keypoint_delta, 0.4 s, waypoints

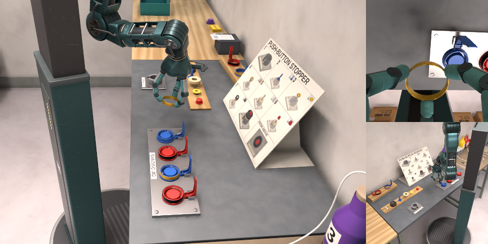R -11 566 1014, -13 99 -6, -35 -10 -93, 52, tips 0 -34 152, 30 17 152, -30 17 152. Base. Camera 1486, 3 54 84, 100 -5 0

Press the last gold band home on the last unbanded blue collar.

R506535440484500469478492506t500521492i473484487m527486487 B500500500
